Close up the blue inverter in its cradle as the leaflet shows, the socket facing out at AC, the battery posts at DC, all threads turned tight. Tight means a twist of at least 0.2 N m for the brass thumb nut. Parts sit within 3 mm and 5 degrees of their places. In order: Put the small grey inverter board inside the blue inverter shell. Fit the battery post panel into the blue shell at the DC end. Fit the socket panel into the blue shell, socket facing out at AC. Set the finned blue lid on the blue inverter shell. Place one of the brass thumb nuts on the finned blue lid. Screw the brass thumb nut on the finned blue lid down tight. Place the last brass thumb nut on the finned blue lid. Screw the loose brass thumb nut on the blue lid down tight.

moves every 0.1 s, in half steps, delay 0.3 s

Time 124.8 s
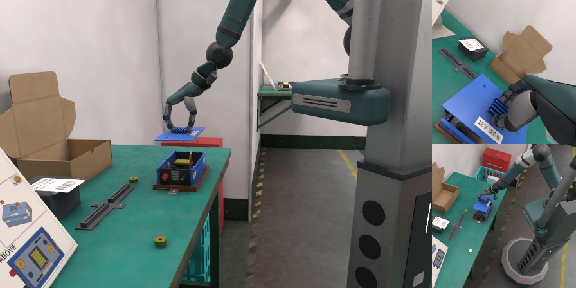C515 R478558495499600496401500515030t515524624i521569625m504569625e554430492

hold
R501510504
R500522508
R500526508501500501500
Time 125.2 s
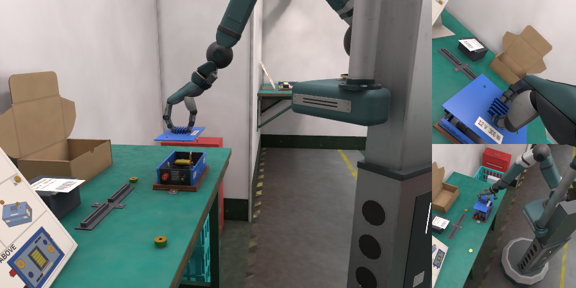C515 R478558495499600496401500515030t515524624i521569625m504569625e554430492

R500522508
R501512504
Rt500516496i500489498m500494498
hold
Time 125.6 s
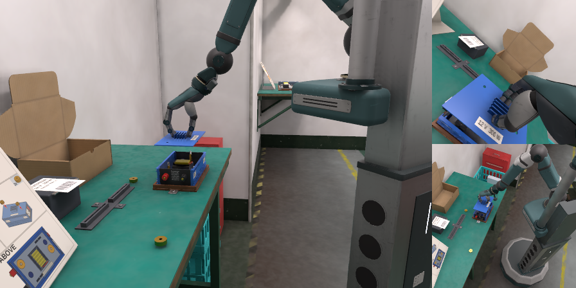C515 R478562496499600496401499515030t515524624i521569625m504569625e551433493

hold
hold
R501516501500502500500
R501532501499502501500
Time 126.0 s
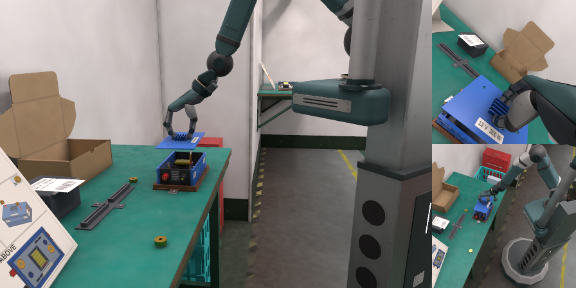C515 R478563497499600497401499515029t515524624i521568625m504569625e550434493

R500538500499502501500
R500536500
R500530500
R500522500
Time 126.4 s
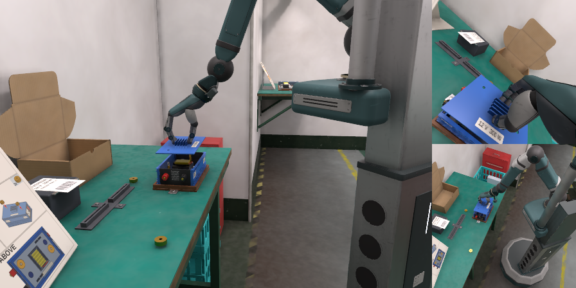C515 R478568497498600496401499516029t515524624i521568626m504569625e547436494

R500512500t502515496
hold
hold
R503498500
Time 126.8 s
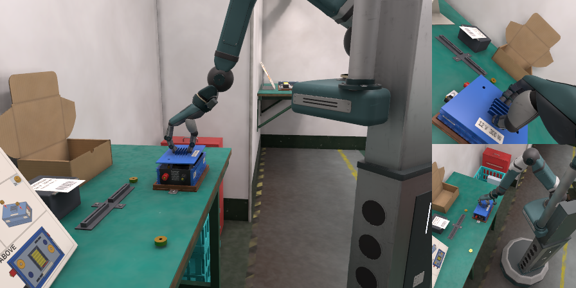C515 R478574497498600496401499517029t515524624i521568626m504569625e543441494

R503500500499502501500
hold
R503502500
R503504500
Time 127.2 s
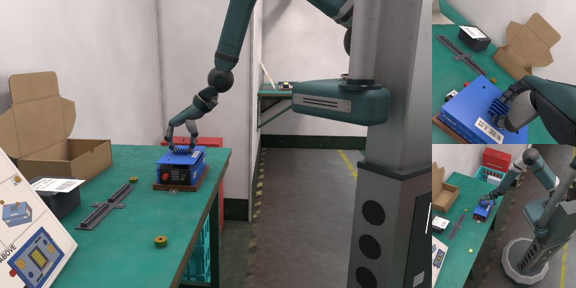C515 R478575497498600496401499517030t515524624i521568626m504569625e542441494

R500508500
R500510500
R500510500
R500510500
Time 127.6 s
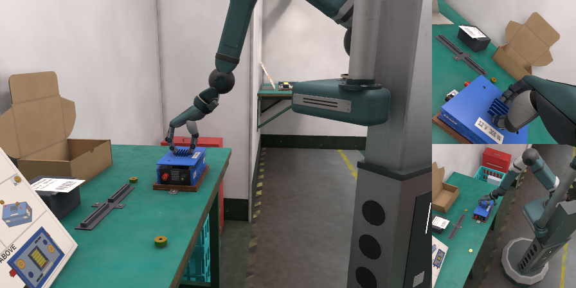C515 R479576497498600495402498518030t515524624i521568626m504569625e542442494

R500498500
hold
hold
hold
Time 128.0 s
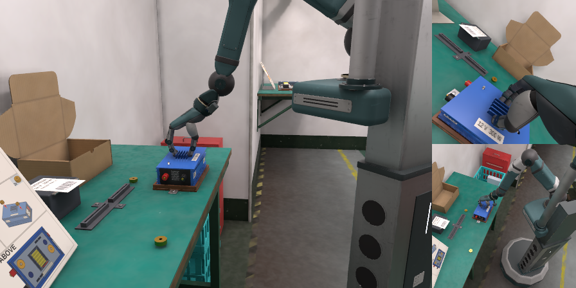C515 R479577497497600495402498517030t515524624i521568626m504568624e541443494

hold
hold
hold
R503500500
R503502500
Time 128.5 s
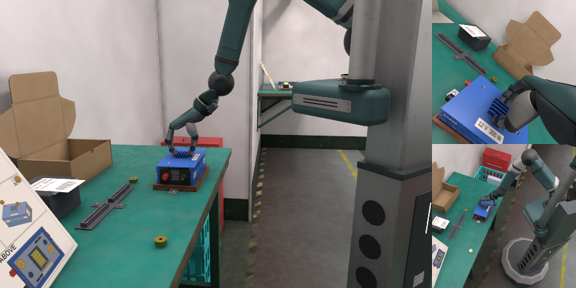C515 R478577497498600495402498517030t515524624i521568626m504569625e541443494

hold
R503504500
hold
R501504501
hold
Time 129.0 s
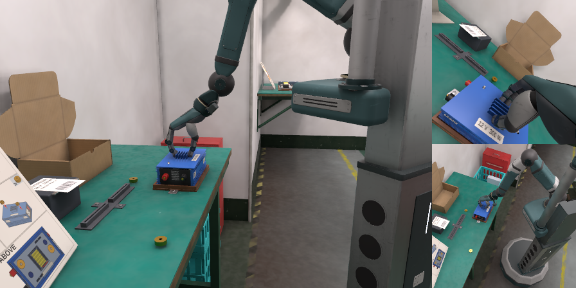C515 R478577497497600495402498517030t515524624i521568626m504569625e541443494

hold
R501502499
hold
R503502500
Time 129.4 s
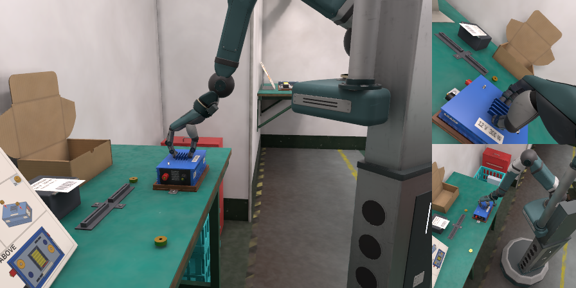C515 R478578497497600495402498517030t515524624i521568626m504569625e540444494

R501502501
R501504501
hold
R501502501
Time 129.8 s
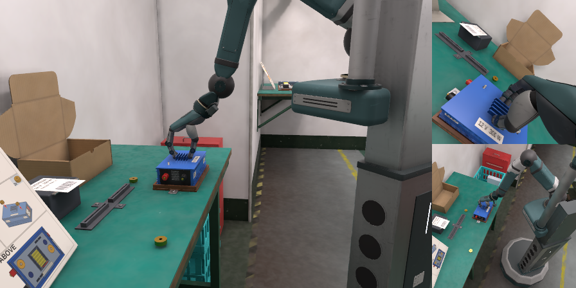C515 R478578496497600495402498517030t515524624i521568626m504569625e540444494

R501500501
R503498500
R503498503
R501496501
R501496499t503516497
hold
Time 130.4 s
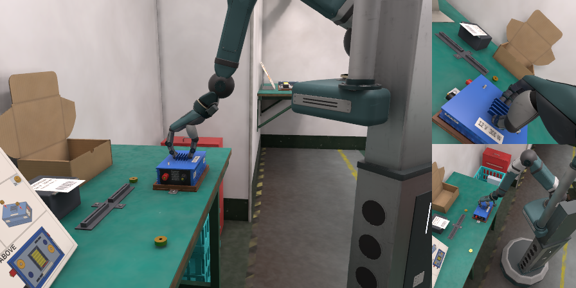C515 R479578496497600495402498517030t515524624i521568626m504569625e540444494

R501500499
R500502500
R500504500
hold
hold
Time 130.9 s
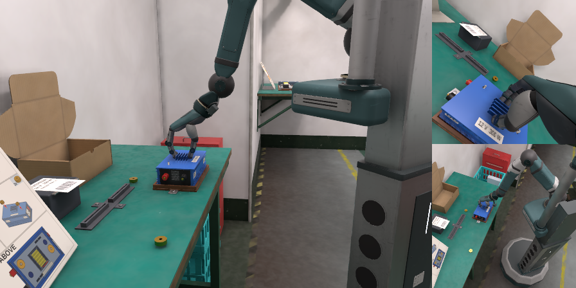C515 R479578496497600495402498517029t515524624i521568626m504569625e540444494

R500500500
R499498501
R499500501
R499502501
hold
R499504501
hold
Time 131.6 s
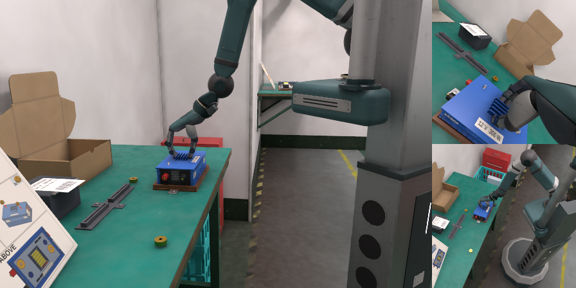C515 R478578496498600495402499517030t515524624i521568626m504569625e540444494

R500500503
hold
R501498504
R504496504
R503498503
R501500501
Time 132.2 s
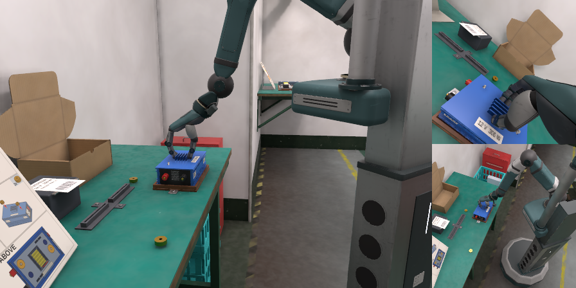C515 R478578497498600495402499517030t516524624i521568626m504569625e540444494

R501502501
R501504501
hold
hold
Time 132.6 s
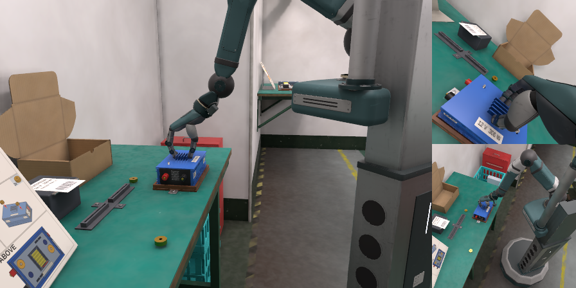C515 R478578497498600495402498517030t516524624i521568626m504569625e540444495

R504500502
R506500500
R504500499
R504496499
hold
R501500501t502514496i499488496
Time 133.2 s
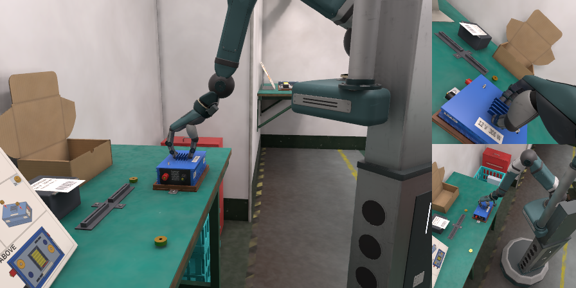C515 R479578497498600495402498517030t515525624i521568626m504569625e540444495

R501502501
R501504501
R501504501
R503504500
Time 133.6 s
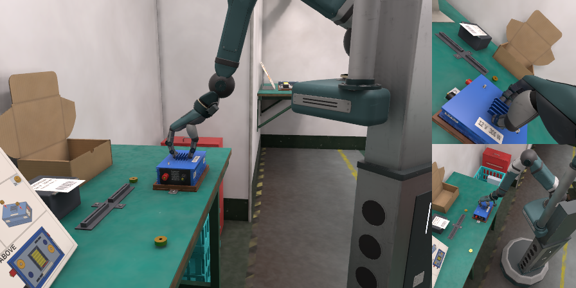C515 R479578497497600495402498517030t515525624i521569626m504570625e540444495

hold
R503500497
R501500499
hold
R501502501
hold
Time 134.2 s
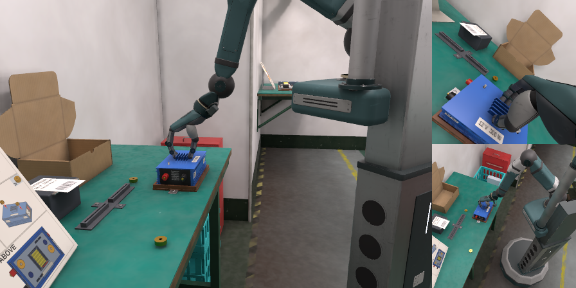C515 R479578496498600495402499517030t515525624i520569625m504569625e540444494

R501504501
R500502500
R499500499
R500500497499502501500
R499498499
R499496501
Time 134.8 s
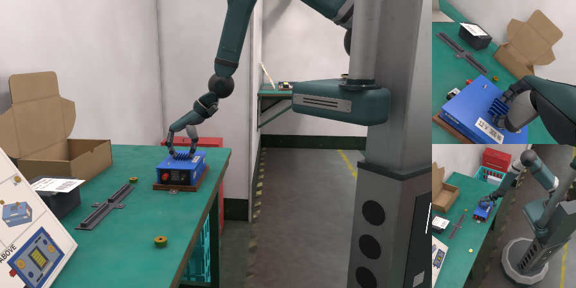C515 R478579496498600495402499517030t515524624i520568625m504569625e540444494

R499498501
R499500501
R499502501
R500504500
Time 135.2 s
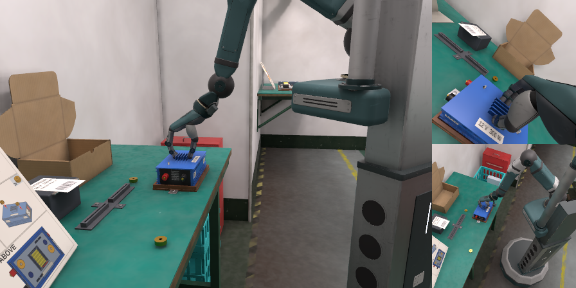C515 R478578496497600494402498518030t515524624i520568625m504569625e540444494

R500504500
R499502499
R497500500
R500500503
hold
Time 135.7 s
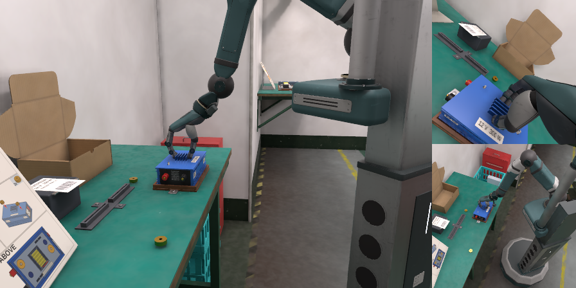C515 R478579496497600494402499518030t515524624i520568625m504569625e540444494

hold
R499502501
R499504501
hold
R500500503
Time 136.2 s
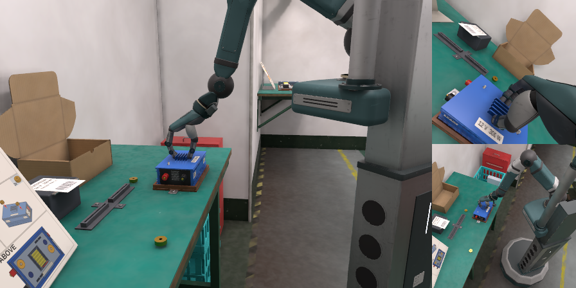C515 R478578496497600495402498518030t515524624i520568625m504569625e540444494

R498500504
R498498504501500501500
R500496506
R500498506
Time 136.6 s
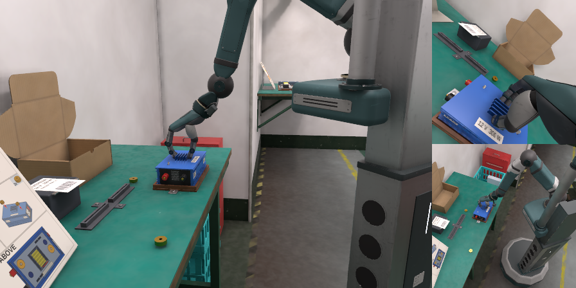C515 R478579497498600495402499518030t515524624i520568625m504568625e540444494

R500500503
R501502501
hold
R501502501
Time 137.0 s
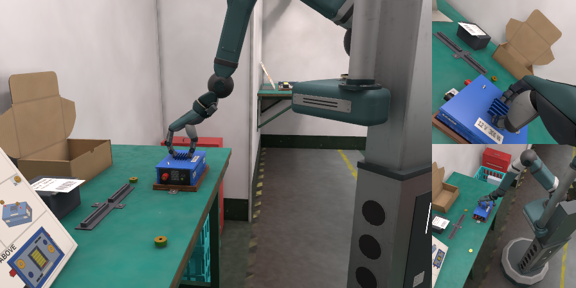C515 R478578497497600495402498518030t515524624i520568625m504568625e540444495

hold
R504500502
R507498502
hold
R503498503
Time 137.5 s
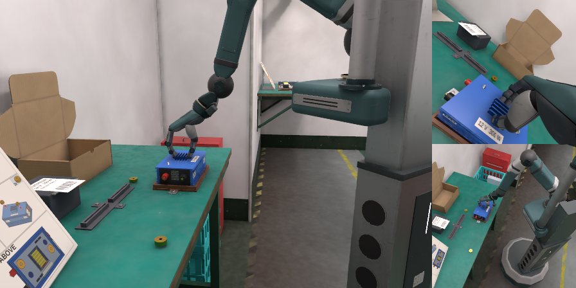C515 R478578497497600495402498518030t515524624i520568625m504568625e540444495

R504496502
R503498500
R501502501
R501504501
hold
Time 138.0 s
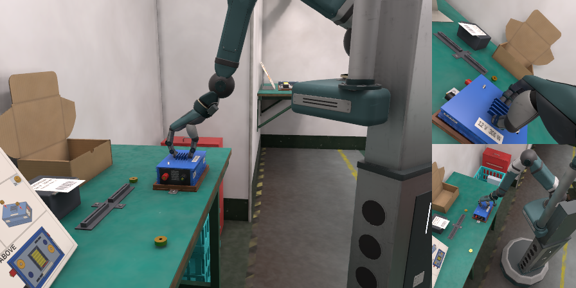C515 R479578497497600495402498518030t515524624i520568625m504569625e540444495

R503504500
R504502502
R507500502
R504500499
R500502500
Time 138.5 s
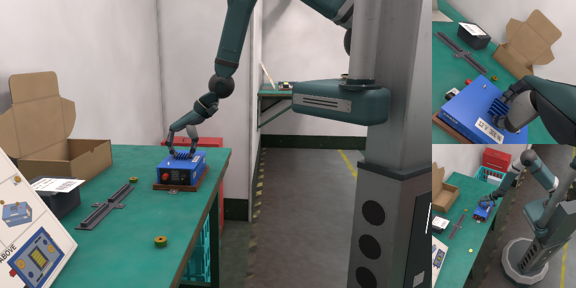C515 R479579497497600495402498518030t515524624i520568625m504569625e540444495

hold
R500504500
hold
R501504501500500500500
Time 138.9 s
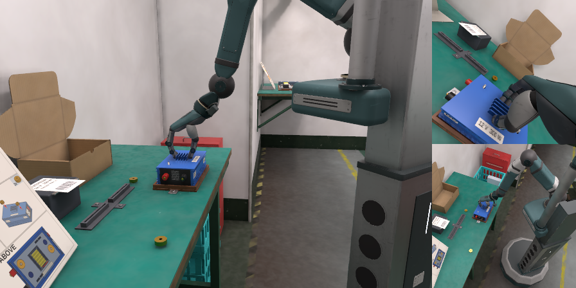C515 R479579497497600495402498518030t515524624i520568625m504569625e540444495

R504502499
R506500497
R507498499
R506496497
R501498499
R500502500
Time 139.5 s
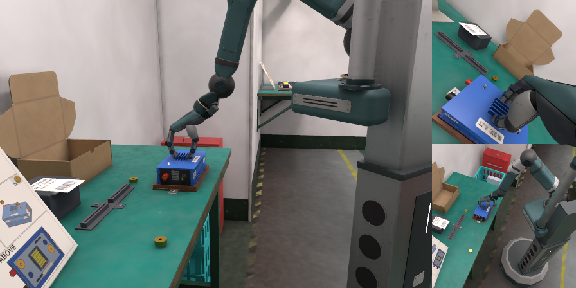C515 R479579497497600495402498518030t515525624i520569625m504569625e540444495

hold
R500504500
hold
R503504500
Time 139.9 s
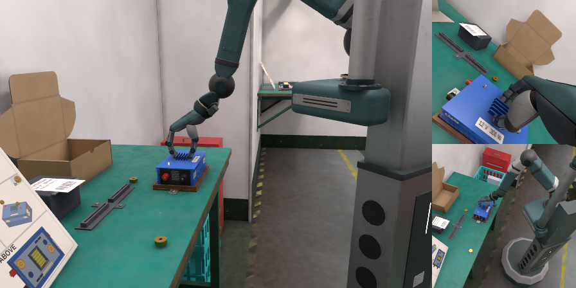C515 R479578497497600495402498518030t515525624i520569625m504570625e540444494

R504502499
R503500497
R501500499
R500502500
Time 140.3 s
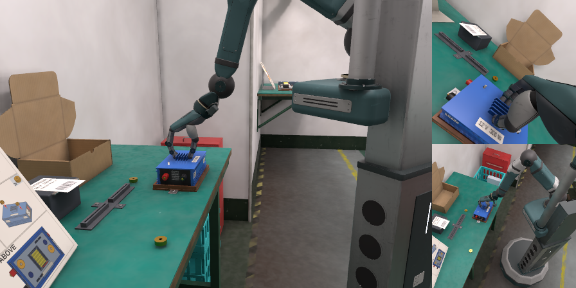C515 R479579496497600495402498518030t515525624i520569625m504569625e540444494

hold
R500504500
hold
R501502499
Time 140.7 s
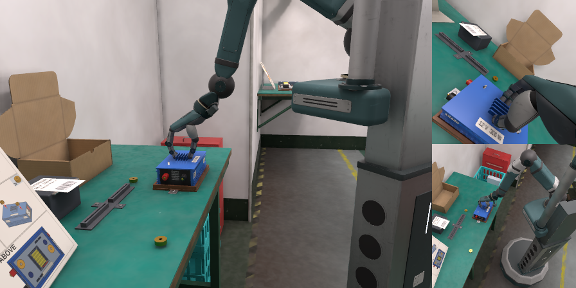C515 R479579496497600495402498518030t515525624i520569625m504569625e540444494

R500500497
hold
R500502500
hold
R499504501
hold
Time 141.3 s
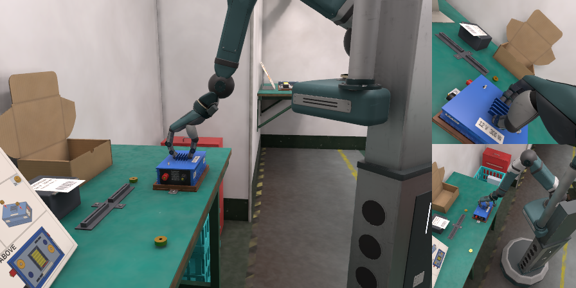C515 R479579496497600495402498518030t515524624i520568625m504569625e540444494

R500502500
R500498497
R499500496
R497498497
R497496500
R499498501
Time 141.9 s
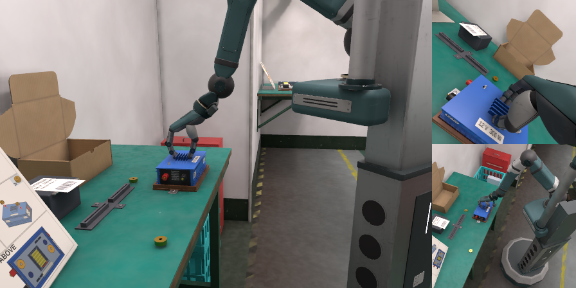C515 R478578496498600495402499518030t515524624i520568625m504569625e540444494

R500500500i501490498m501494498
R500502500
hold
R499504499
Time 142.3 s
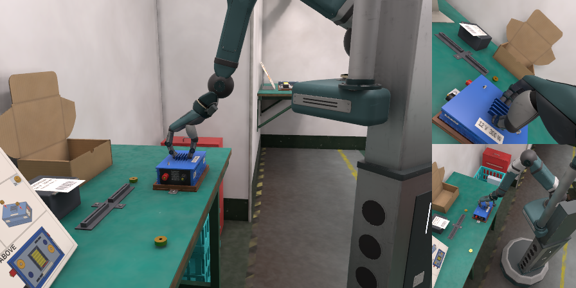C515 R478578496498600495402499518030t515524624i520568625m504569625e540444494

R499502496500500500500
R497500497
R497500500
R499500501
R499502501
hold
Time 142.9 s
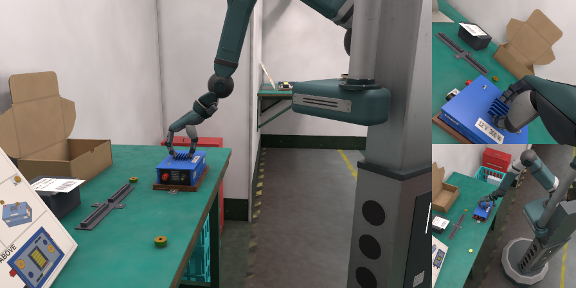C515 R478579496498600494402499518030t515524624i521568625m504569625e540444494

hold
R497502500
R494500500
R497500500
R499500501
R501502501
